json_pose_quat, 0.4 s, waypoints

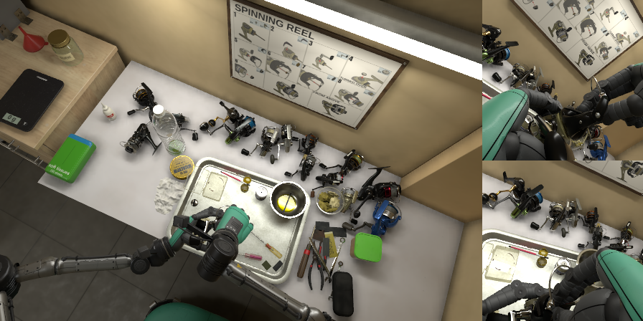R 519 11 215, -2 24 -97, 96 -27 -9, 0, tips 14 41 124, 23 51 124, 7 55 125, -10 41 62, -22 40 56. L 497 16 172, 20 -98 -6, -98 -20 0, 81, tips 13 2 125, 23 -94 126, 5 -95 124, -10 -43 55, -22 -42 51. Base. Camera 399 -78 1039, 34 12 -93, 35 -94 0
{"right": {"position": [0.519, 0.011, 0.215], "rotation": [0.102, -0.794, -0.597, -0.063], "gripper": 0.000, "thumb": [0.014, 0.041, 0.124], "index": [0.023, 0.051, 0.124], "middle": [0.007, 0.055, 0.125], "ring": [-0.010, 0.041, 0.062], "little": [-0.022, 0.040, 0.056]}, "left": {"position": [0.497, 0.016, 0.172], "rotation": [0.434, 0.562, -0.460, 0.533], "gripper": 0.081, "thumb": [0.013, 0.002, 0.125], "index": [0.023, -0.094, 0.126], "middle": [0.005, -0.095, 0.124], "ring": [-0.010, -0.043, 0.055], "little": [-0.022, -0.042, 0.051]}, "base": [0.000, 0.000, 0.000]}

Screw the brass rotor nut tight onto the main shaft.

{"right": {"position": [0.519, 0.013, 0.213], "rotation": [0.108, -0.821, -0.558, -0.056], "thumb": [0.016, 0.046, 0.122], "index": [0.023, 0.050, 0.124], "middle": [0.006, 0.051, 0.124], "ring": [-0.010, 0.041, 0.061], "little": [-0.021, 0.040, 0.056]}, "left": {"position": [0.497, 0.015, 0.174], "rotation": [0.431, 0.560, -0.461, 0.537], "gripper": 0.064, "thumb": [0.017, -0.041, 0.121], "index": [0.024, -0.068, 0.125], "middle": [0.005, -0.077, 0.123], "ring": [-0.010, -0.043, 0.056], "little": [-0.021, -0.042, 0.051]}}
